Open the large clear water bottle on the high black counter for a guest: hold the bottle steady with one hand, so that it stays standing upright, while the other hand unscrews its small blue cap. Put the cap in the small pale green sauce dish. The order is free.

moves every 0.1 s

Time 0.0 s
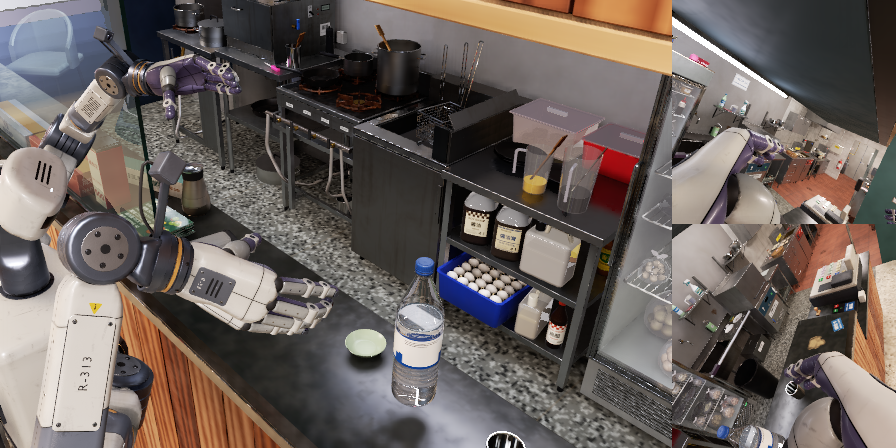C532 R489613406547539579576527441096t515488623i521606624m504606625r487607622l472604602e433659342 L445600512546524414416542466096t515512623i521394624m504394625r487393622l472396602e353654585

hold
B500497500
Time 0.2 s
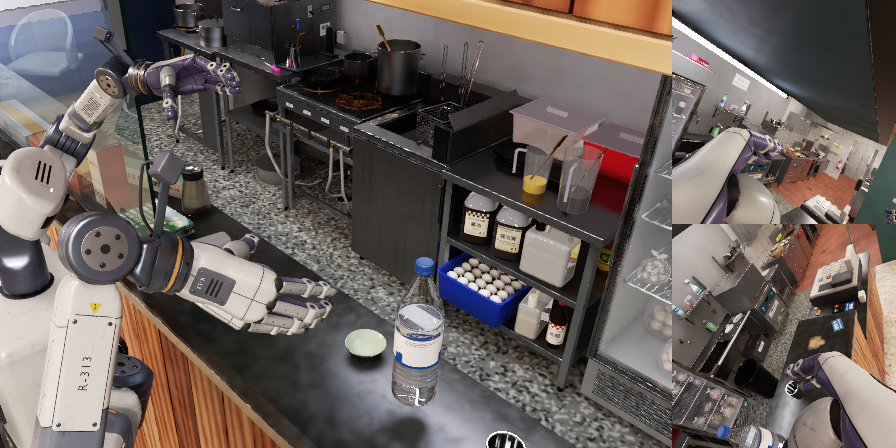C532 R489613406547539579576527441096t515488623i521606624m504606625r487607622l472604602e433659342 L445600512546524414416542466096t515512623i521394624m504394625r487393622l472396602e353654585

B500489500
B500477500
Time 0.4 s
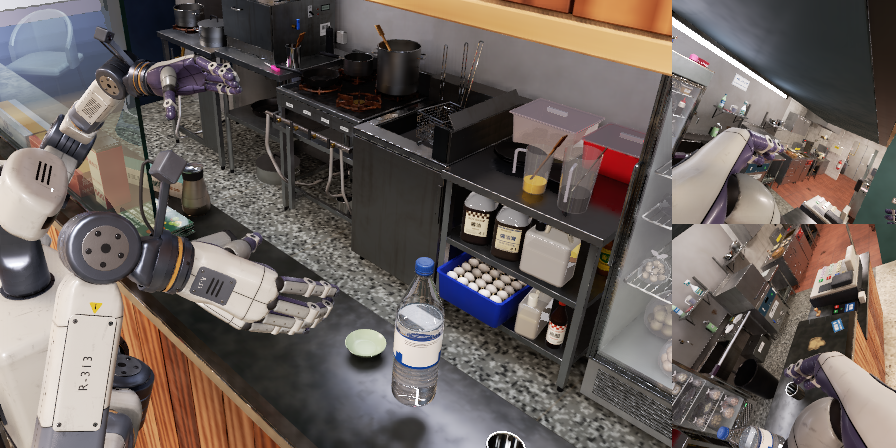C532 R490613405547539579576527441096t515488623i521606624m504606625r487607622l472604602e434659341 L446600512546523414416542466096t515512623i521394624m504394625r487393622l472396602e354654584

B500465500
B499455501
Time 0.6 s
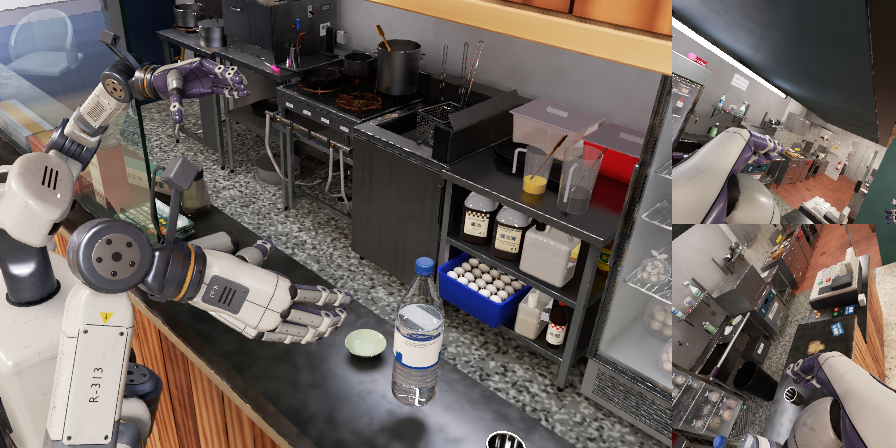C532 R495613400547539579576526441096t515488623i521606624m504606625r487607622l472604602e439659336 L451600506546523414416542466096t515512623i521394624m504394625r487393622l472396602e358654579

B499447501
B500439501
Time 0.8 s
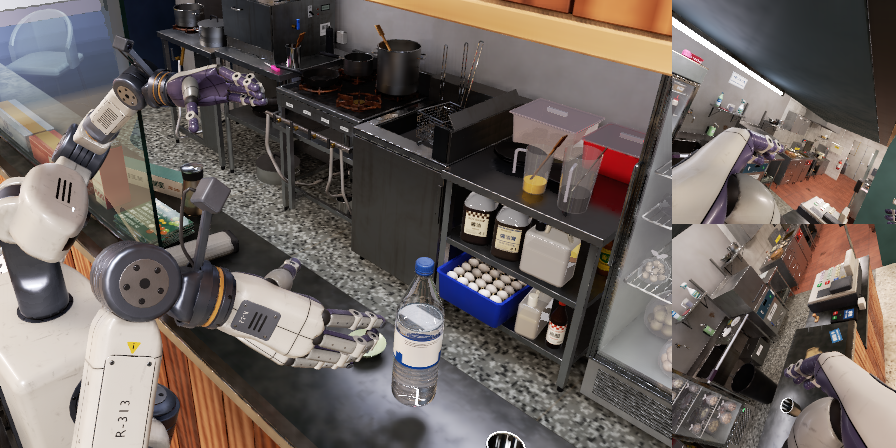C532 R504613390547539579576527441096t515488623i521606624m504606625r487607622l472604602e446659328 L460600496546524415416542466096t515512623i521394624m504394625r487393622l472396602e365654571

B500435500
B499431501
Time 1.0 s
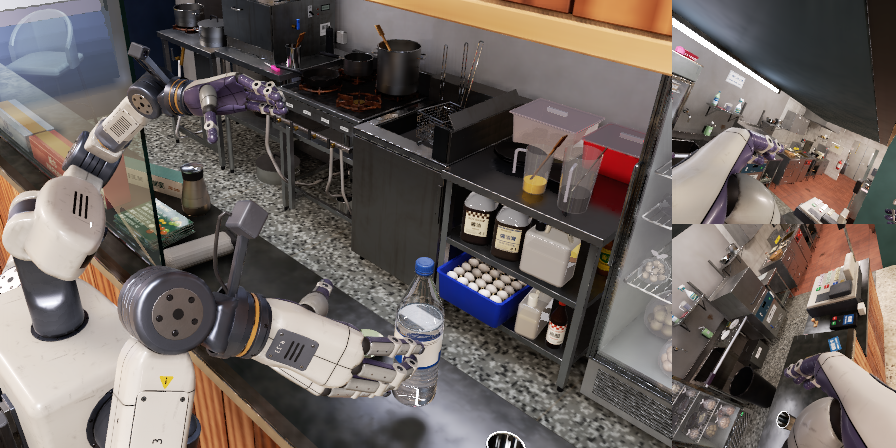C532 R511613382547539579577527441096t515488623i521606624m504606625r487607622l472604602e455659318 L467600489546524415416542466096t515512623i521394624m504394625r487393622l472396602e375654561

B499431501
B499432501
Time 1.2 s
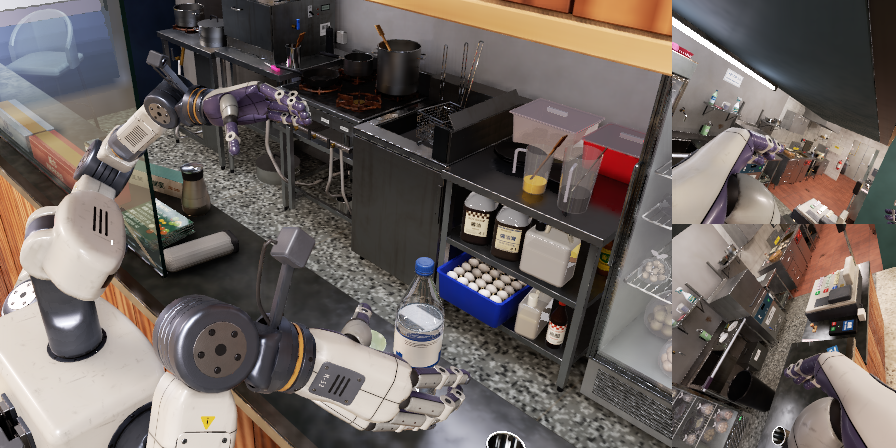C532 R523613369547539579577527442096t515488623i521606624m504606625r487607622l472604602e465659307 L479600475546524415416542466096t515512623i521394624m504394625r487393622l472396602e384654550

B499435500
B500440501
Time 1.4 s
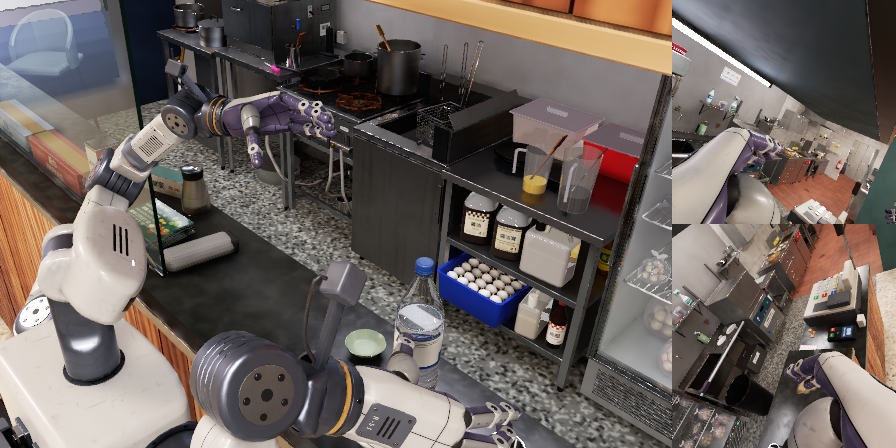C532 R533613358547539580577527442096t515488623i521606624m504606625r487607622l472604602e474659297 L488600465546524415416542466096t515512623i521394624m504394625r487393622l472396602e393654539

B500447501
B499456501
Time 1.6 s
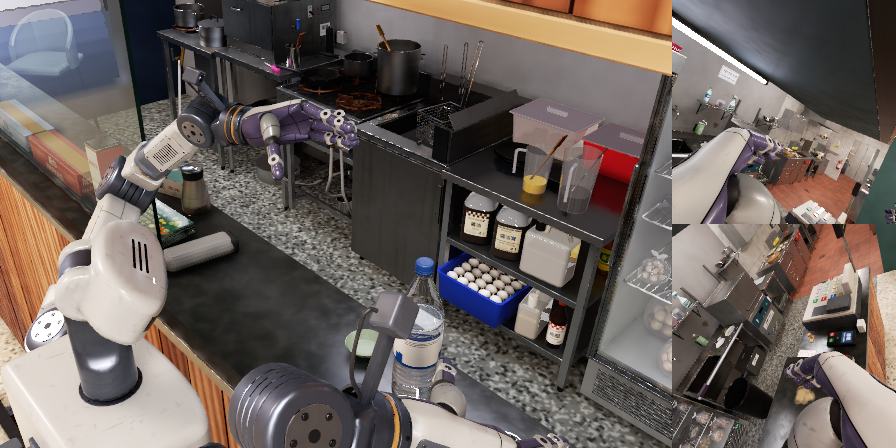C532 R540614351547539580577527442096t515488623i521606624m504606625r487607622l472604602e483659289 L496600457546524415416542466096t515512623i521394624m504394625r487393622l472396602e401654531

B499466500
B500477500
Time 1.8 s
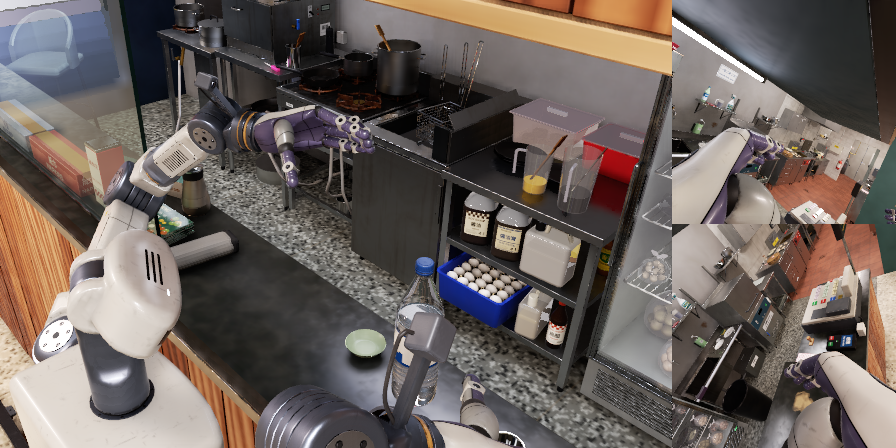C532 R545614346546539580577527442096t515488623i521606624m504606625r487607622l472604602e488659283 L500600452546524415416542466096t515512623i521394624m504394625r487393622l472396602e406654525

B500489500
hold
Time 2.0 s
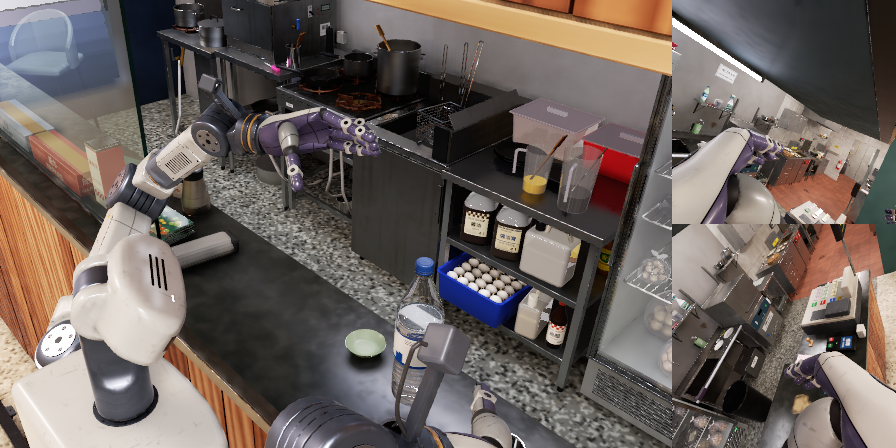C532 R546614344546539580577527442096t515488623i521606624m504606625r487607622l472604602e490659281 L501600450546524415416542466096t515512623i521394624m504394625r487393622l472396602e408654523

hold
hold
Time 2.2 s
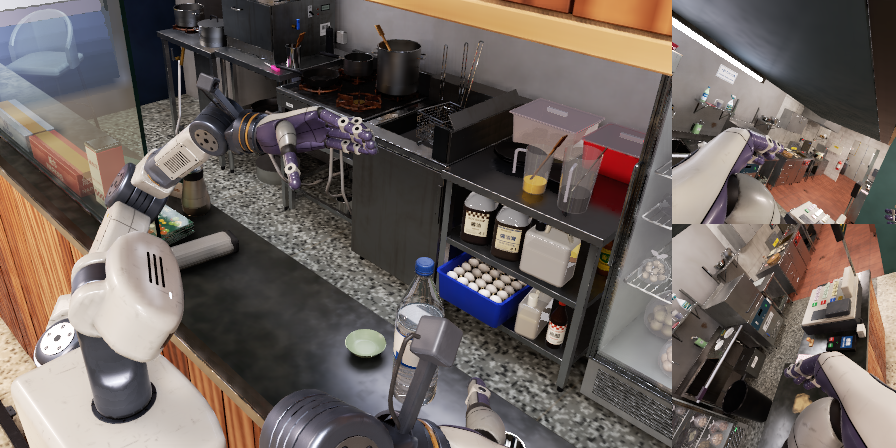C532 R545613346547539580577527442096t515488623i521606624m504606625r487607622l472604602e490659281 L500600452547524415416542466096t515512623i521394624m504394625r487393622l472396602e408654523

hold
hold
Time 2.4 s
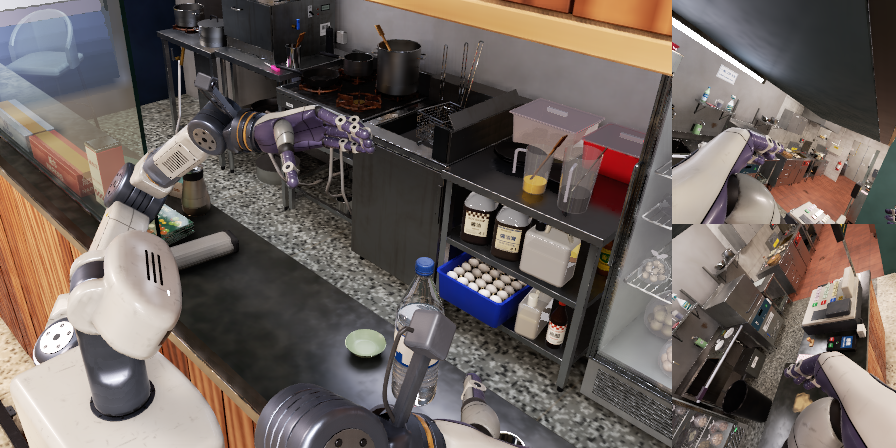C532 R544613346547539580577527442096t515488623i521606624m504606625r487607622l472604602e489659281 L500600452547524415416542466096t515512623i521394624m504394625r487393622l472396602e408654523

B500500500
Re495498500
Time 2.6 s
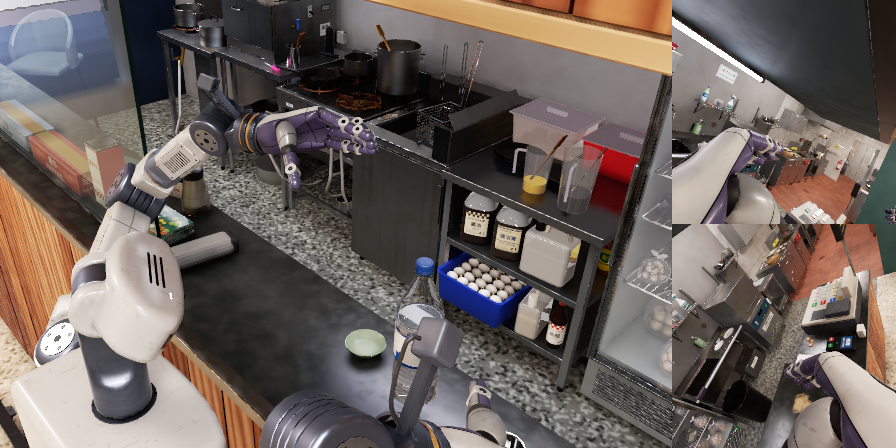C532 R545613345547539580577527442096t515488623i521606624m504606625r487607622l472604602e489659281 L501600451546524415416542466096t515512623i521394624m504394625r487393622l472396602e408654523

Re485496499
Re478495499
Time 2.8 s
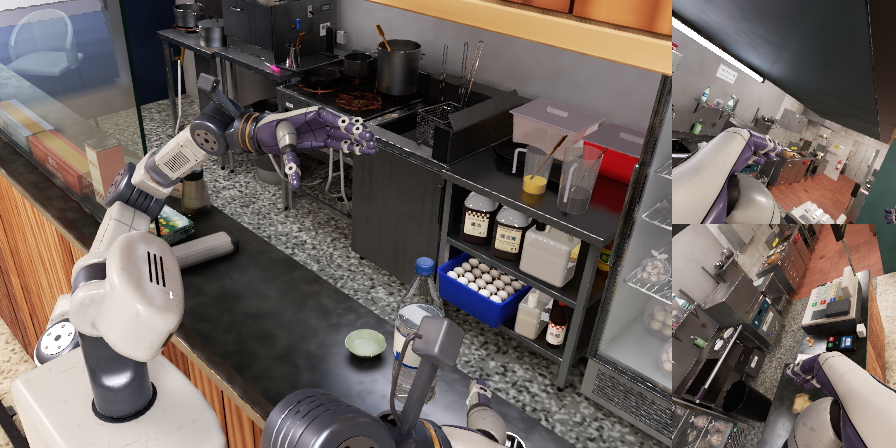C532 R545613346547539580577527442096t515488623i521606624m504606625r487607622l472604602e487658281 L500600452546524415416542466096t515512623i521394624m504394625r487393622l472396602e408654523

R500499504499499499500e482494500 L499501502501500500500t500491501i500509501m500509500r500510500l500507504
R505500511498497499500e496493502 L503503501504502499500t500489501i500512501m500512500r500512500l500509505
